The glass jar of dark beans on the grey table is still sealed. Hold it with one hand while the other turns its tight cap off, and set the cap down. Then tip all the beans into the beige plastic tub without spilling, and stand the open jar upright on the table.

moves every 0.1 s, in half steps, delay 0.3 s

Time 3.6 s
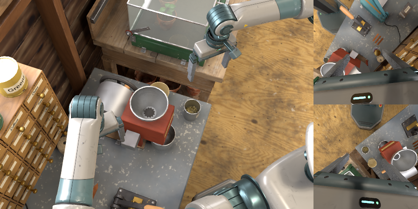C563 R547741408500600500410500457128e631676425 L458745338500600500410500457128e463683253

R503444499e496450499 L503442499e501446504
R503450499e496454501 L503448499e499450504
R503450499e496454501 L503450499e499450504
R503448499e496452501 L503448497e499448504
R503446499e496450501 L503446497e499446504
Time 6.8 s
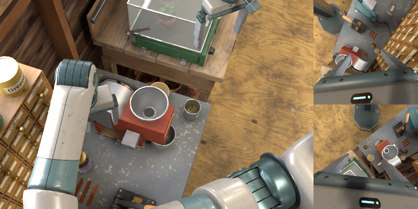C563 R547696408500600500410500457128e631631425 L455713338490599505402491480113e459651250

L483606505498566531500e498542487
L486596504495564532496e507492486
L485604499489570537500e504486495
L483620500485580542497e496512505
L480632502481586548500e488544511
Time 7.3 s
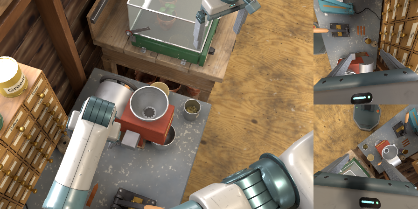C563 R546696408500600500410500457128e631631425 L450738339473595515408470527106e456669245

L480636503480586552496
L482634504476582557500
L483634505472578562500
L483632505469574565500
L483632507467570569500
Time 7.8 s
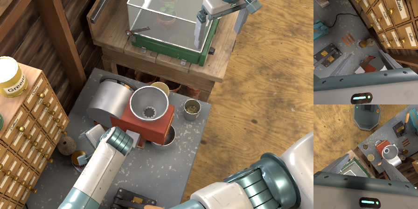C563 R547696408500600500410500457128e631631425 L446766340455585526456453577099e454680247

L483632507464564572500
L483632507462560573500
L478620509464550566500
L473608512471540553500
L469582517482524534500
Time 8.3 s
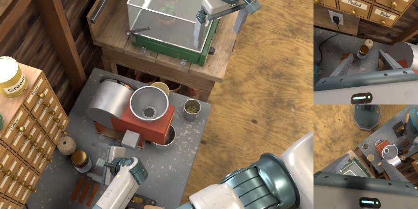C563 R547696408500600500410500457128e631631425 L442796342434565539527472592099e459718246

L467560516490512518500
L475532512
L488514504499500502500
hold
hold
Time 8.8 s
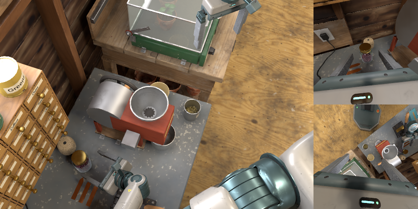C563 R547696408500600500410500457128e631631425 L435816346426550546553500585099e466735248

hold
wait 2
L503494499
hold
L503494499
hold
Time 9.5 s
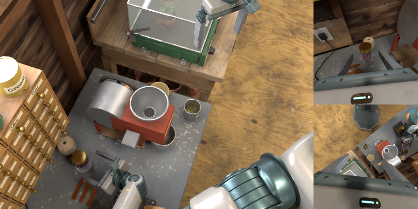C563 R547696408500600500410500457128e631631425 L434818346426550546553500585099e466735248

hold
L488514509500500500497
L473532518500500500496
L454554528
L443564535
L446564534
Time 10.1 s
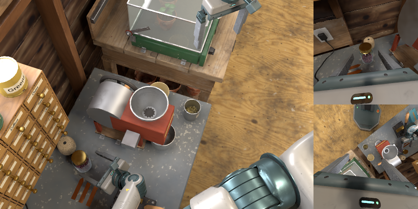C563 R547696408500600500410500457128e631631425 L432820348426550545552500585095e467737249

L453554530
L467540522
L473528516500500500497
L482520510
L487514508500500500489
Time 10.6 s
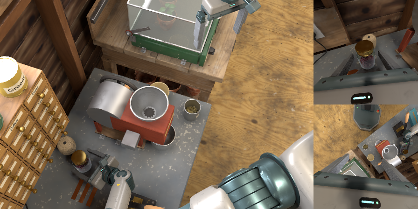C563 R547696408500600500410500457128e631631425 L420834355426550545552500585095e470747257

hold
hold
hold
L503496499500500500460
L503498499500500500460
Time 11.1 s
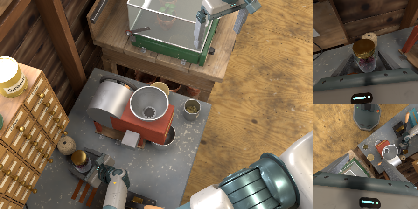C563 R547696408500600500410500457128e631631425 L418837357426550545553500585084e471750259

L503498499500500500490
L502498501500500500490
L502498501500500500490
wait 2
R503504497501506503496 L504484499500502500500e489486500
R502512494505514504491 L511472498499504497500
R501522492507526505500 L535464491493514495500
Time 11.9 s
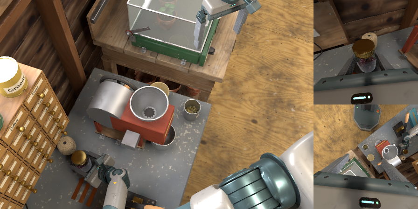C563 R547696408500600500410500457128e631631425 L418837357426550545552500585070e471750259

R498530487510538508496 L567466483486524491500
R497548480512556513500 L602476474479536488500
R493564472515574518496e488468475 L624484471474544484500
R492576470515586522500e480456461 L631494470472546484500
R490576469514590526496e472454454 L629498471474544484500
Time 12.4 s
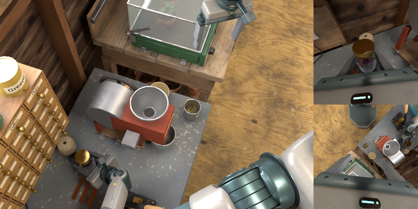C563 R546703406495600508401497484111e631630424 L430831354437559551565504575070e466739254

R492574468509590529500e463452447 L624502473475542487500
R492572468504590531500e458458445 L620502478479540488500
R494568468500590532495e450460438 L620502483481538489500
R495568466498590531500e441466433 L620500485484536490500
R495564466495590532496e435474433 L622498490487534489500
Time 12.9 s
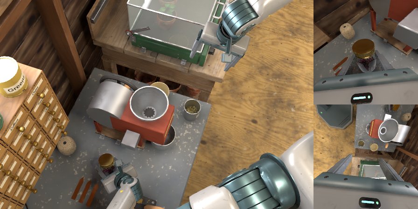C563 R543719400487597522412479543107e625619414 L455831348460573555585508552070e461727250

R494564464491592533500e429476424 L623494494491530490500
R494564462486594533500e428486426 L625492501495528490500
R497564461484598533496 L627486506501526492500
R497564461482602532500 L629480511505524491500
R497566459479604529495e435534475 L631470518511524493500
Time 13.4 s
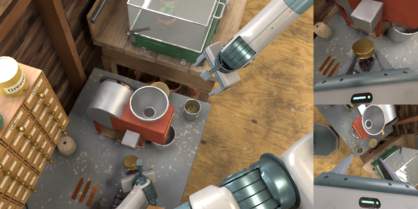C563 R541734392482594529468467589098e611612397 L482831346479581555596506528070e460726251

R496566456476608527500e451574538 L634462528517526493500
R497566454474610527497e467618594 L631454537522528493500
R497566454471612524500e471628600 L629446549527532495500
R498564457470612519500e469606563 L621442559531536496500
R497562454469612515500e470600549 L610440566535538497500
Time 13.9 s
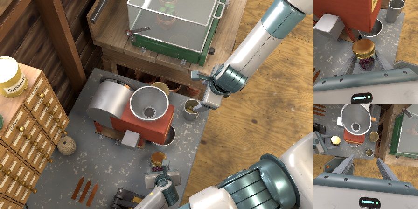C563 R540749383484595528549483585086e598623397 L510825351495576565600499509070e464735252

R497560448469612510500e473596539 L596444563535538497500
R497560448468612506500e477592534 L578450557532532499500
R499560453470608502500 L560460546526526498500
R502558458473596497500 L544468539520520498500
R501556466478578497500 L531478528515514501500
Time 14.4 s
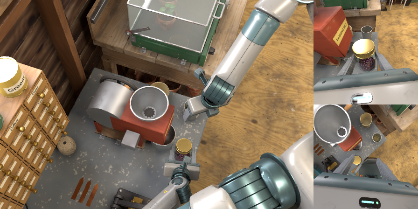C563 R538765371494599512599505509086e592646410 L535813366518556581598498479070e468743255

R500556477484552497500 L518486515508508501500
R502550484491528497500
R503530492496510499500
hold
hold
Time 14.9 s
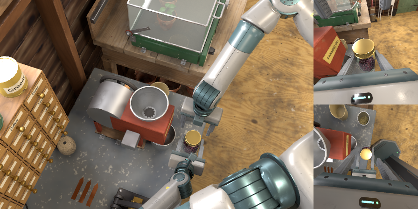C563 R538777366500600500593500463086e588659412 L540809371525550583596500471070e469746257

hold
hold
hold
R505496498
hold
hold
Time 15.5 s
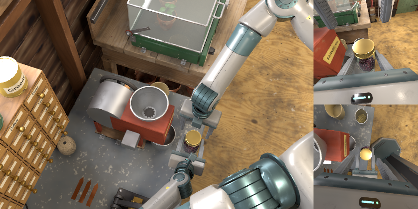C563 R538778366500600500593500463086e588660412 L540809371525550583596500471070e469746257

hold
R503520499500500500497e497530508
R503540499500500500494e498560516
R503558499e500586523
R502560501e503594522
R503554499e507590522
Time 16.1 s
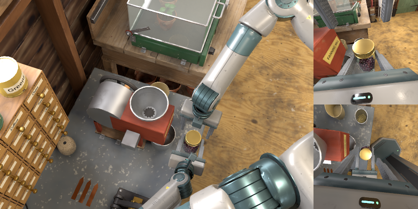C563 R538781365500600500593500463080e588664413 L540809371525550583596500471070e469746257

R503546499e509586518
R503534499e510568514
R504526499502500501497e507552509
R503516499502500501497
R503504499
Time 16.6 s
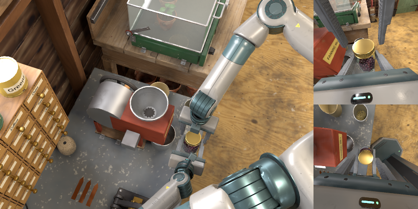C563 R538792366500600500593500463080e590683418 L540809371525550583596500471070e469745257

hold
R503498497500500500460
R503498499499500502460
R503498499499500502490
R503498499500500500490
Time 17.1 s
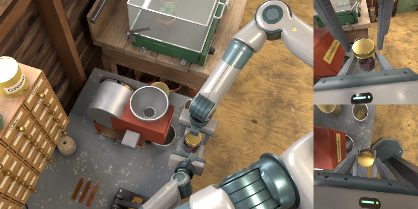C563 R538795365500600501593500463063e590686418 L540809371525550583596500471070e469746257

R503498499500500500490
hold
R503498499500498500500
R503498499500486500500
R503498499500472500500
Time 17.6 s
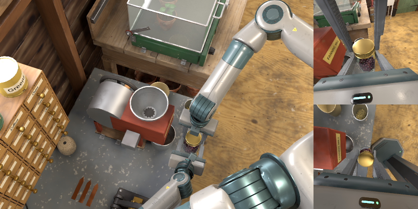C563 R538795365500600500593500463060e590686418 L540809371525550583596500471070e469746257

R503498499500446500500
R503496499500424500500 L503498499502506501500
R503496499500402500500 L503498499502508501500
R503496499500386500500e497490497 L503498499
R503496499500378500500
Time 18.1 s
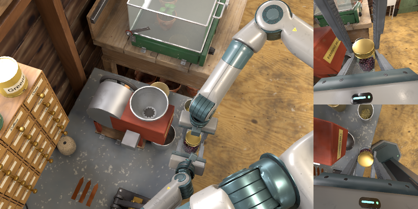C563 R538795365500600501600500494060e590686418 L540809371524550583596500472070e470746256

R503496499500376500500e497486497 L503498499500502500500
R504496499500376500500e506512506
R504496499500376500500
R504496499500376500500
R502496501500376500500
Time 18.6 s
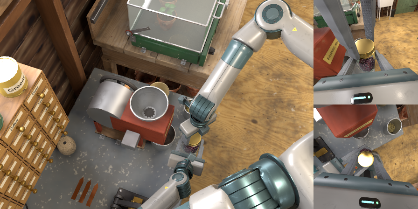C563 R538795365500600501564500577060e589684418 L540809371526550583595500470070e468745257

R503496499500376500500
R503494499500378500500
R503494499500378500500
R503494499500376500500
R503496499500376500500 L503498499
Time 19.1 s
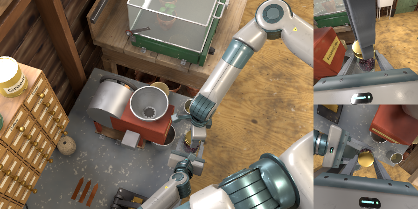C563 R538795365500600500475500597060e590685418 L540809371526550583595500470070e469745257

R503496499500376500500e504514506
R503496499500376500500
R504496499500376500500
R504496499500376500500
R503496499500376500500
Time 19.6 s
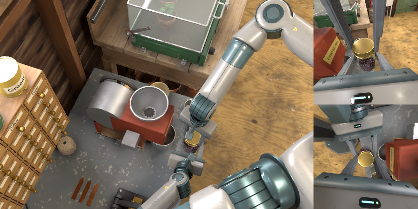C563 R538794365500600500410500544060e590686418 L540809371526550583595500470070e469745257

R503494499500376500500
R503494499500376500500
R503496499500376500500
R503496499500376500500e494488494
R503496499500376500500e503506503
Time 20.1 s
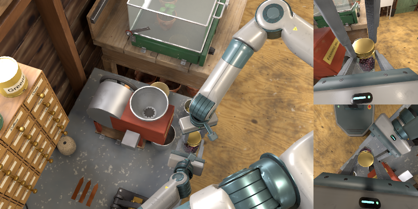C563 R538794365500600500412500452060e590684418 L540809371526550583595500470070e469745257

R503496499500378500500e509518510
R504496499499378502500
R504496501499380502500
R504498499500396500500
R503496499502418501500 L503496499500498500500
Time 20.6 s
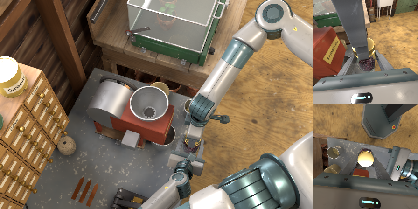C563 R538794365500600500498500400060e590685419 L540809371526550583595500470070e469745257

R503492499502450501500
R503488499
hold
hold
R503496499500500500500
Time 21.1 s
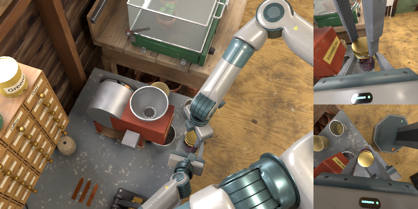C563 R538793365499600500544500410060e590684418 L540809371526550583596500470070e469745257

hold
hold
R503482499
R504464501
R502446518499504497500
R503442541499510497500
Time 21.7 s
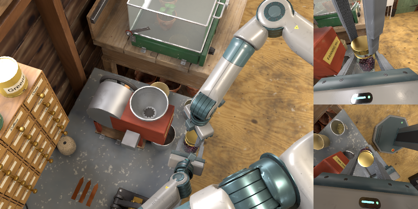C563 R538792365500600500544500410060e590683419 L540809371526550583596500470070e469745257

R498460578497520497500
R497490607498528499500
R492516626500538500500e552514539
R488530631504544501500e539520528
R484538630507550505500e527524520
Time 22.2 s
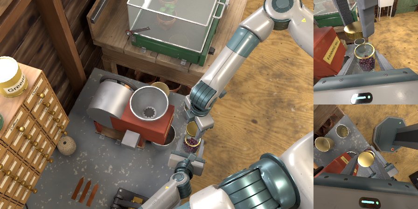C563 R537783377501600499534498406060e597678424 L540809371526550583596500470070e469745257

R481544627509552505500
R482550625512556508500
R482556623514560509500
R484566619514562509500
R486574612512562508500 L503498499
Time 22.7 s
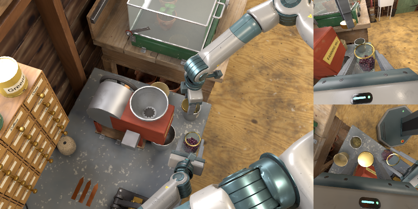C563 R533792406499600502497502400060e605684429 L540809371526550583596500470070e469745257

R488590595509558510500
R492604578506548508500
R492618546499532504500
R494624517492516499500
R494622492486502497500
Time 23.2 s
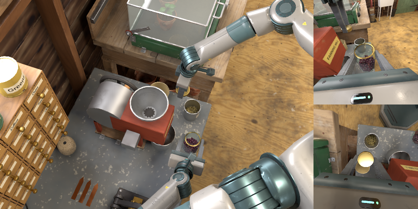C563 R530810430497599511453508412060e605698429 L540809371526550583596500470070e469745257

R495612479487494495500
R495592477489490496500
R498574480
R500554487496496499500
R502540494
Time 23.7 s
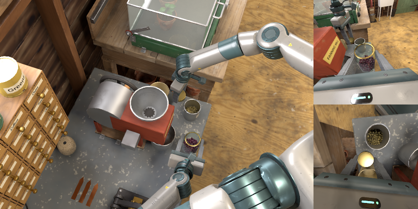C563 R528834431500600502449502414060e600722418 L540809371526550583596500471070e469745257

R501528496
R503520499 L503496499500498500500
R503510499 L504494499501492498500
R503504499501500503520 L504492499502486494500
L507490498505478491500
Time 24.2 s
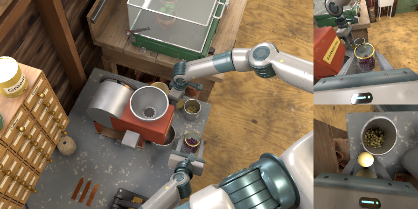C563 R528845429501600500451500413060e597731411 L540809371526550583596500471070e469746257

R503494499500500500521 L507486498507470487500
R503476499 L511482500509456480500
R501452496 L512476502513442475500
R503418499 L513472507519430471500
R506390500499500502504e520410558 L511472510521424471500
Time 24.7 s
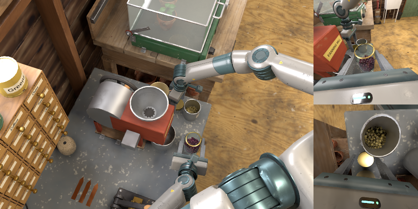C563 R528846429501600500451500413083e597731412 L540807371513546588599493489070e477753251

R514370503 L507474517524422473500
R528364504500500500503 L505478527523422476500e703606507
R554374508 L501482547524422479500e699602555
R579390515 L495486570523422483500e695594596
R605408520 L485492597520428484500e680578633
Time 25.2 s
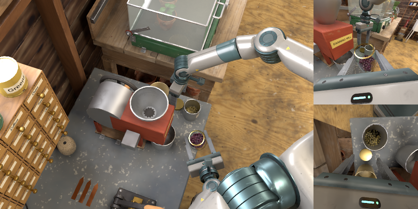C563 R529826429500600500451500413090e603711425 L542802373476534591589471534070e514776243

R623424524498500499505 L476498617516438484500e655558658
R633438525 L465504625511452487500e608538665
R639450525 L455510628505466487500e563522660
R642462524 L445514627501478485500e524510648
R639470525 L437514624498488482500
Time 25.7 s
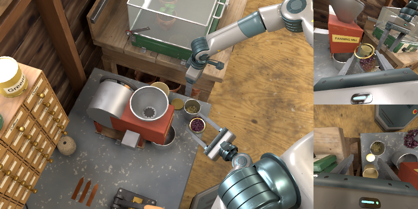C563 R551802434499600501451501413095e624691439 L538801395432527568552452571070e551792271

R626480521 L434514623497494484500
R608488519 L430514622495498483500
R585494513 L425516622495500483500
R562496511 L424518620495502483500
R537496504 L428520610498502482500
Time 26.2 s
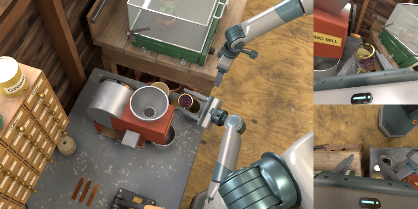C563 R580796440499600501451500413095e652683445 L524805423428536559538448577070e553793301

L434520598502500482500
L450522569513494481500
R501498498 L469524540520488479500
L486518516518490485500
hold
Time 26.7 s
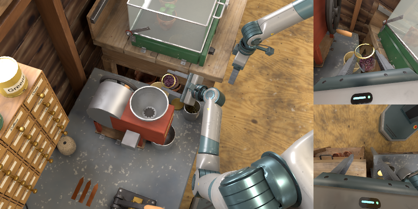C563 R589796442500600500451500413095e660682446 L510810446432545558530445578070e546787323

hold
L499498497
hold
hold
hold
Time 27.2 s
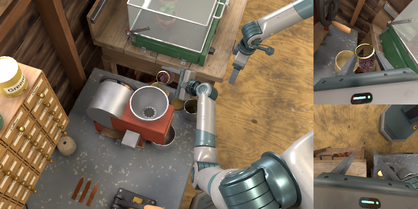C563 R589796442500600500451500413095e660682446 L507813449433545558522436574070e547786325

R498498495
L498496495
hold
hold
hold
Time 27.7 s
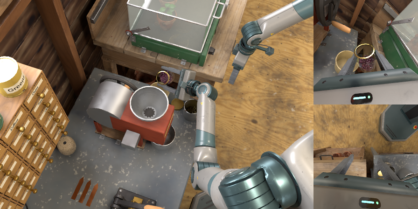C563 R588796442500600500451500413095e659682446 L507813449433545558522436574070e547787325

R499498497 L497496503513490492500
L492496510527482484500
L487498514543472473500
L484500516552468467500
L484502516557466463500e511492523
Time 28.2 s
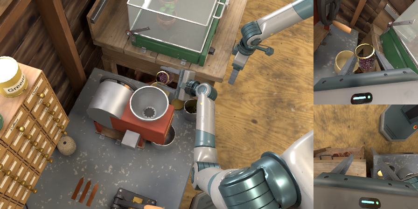C563 R588796442500600500451500413095e659682446 L506813451431543558513428569070e549786326

L483502513559466464500e495490521
L482504510557468463500
L482508509556470462500
L485510505551474463500e492492516
L486510504548476466500e485494514
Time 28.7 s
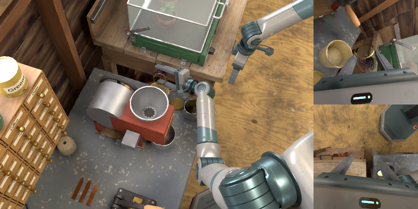C563 R588796442500600500451500413095e659682446 L502815454428538558476408530070e551785329

L485508499543478468500e488496511
L488506498540480470500
L492502497539484473500
L494502498538486477500
L495502496535490478500
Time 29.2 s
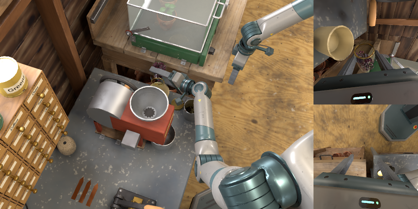C563 R588796442500600500451500413095e659682446 L499817455427537557452412495070e551784331

L495498496534492480500
L498494495534496482500
L499490496535498485500
L502488494537500485500
L504488495537502485500
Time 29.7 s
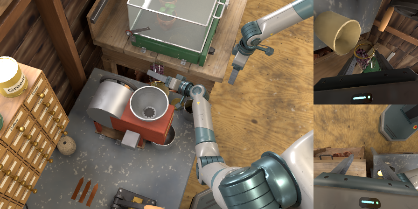C563 R588796442500600500451500413095e659682446 L498818455428532561440426468070e552785329

L505486493536506487500
L503484492536508487500
L502484488536508487500
L500484487537506485500
L498484487538504483500
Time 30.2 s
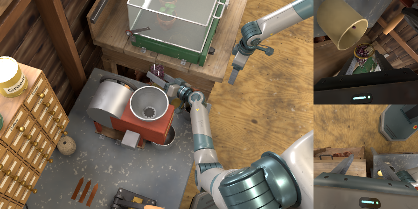C563 R588796442500600500451500413095e659682446 L499815454433521571431447451070e550787322

L498484489536502483500
L498486489536502483500
L498486489534502482500
L496490488529502483500
L495490490524502485500
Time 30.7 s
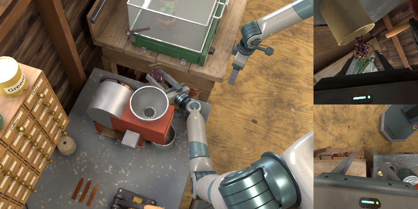C563 R588796442500600500451500413095e659682446 L499813452436509577425469442070e545789317

L498492493516500491500
hold
hold
hold
hold
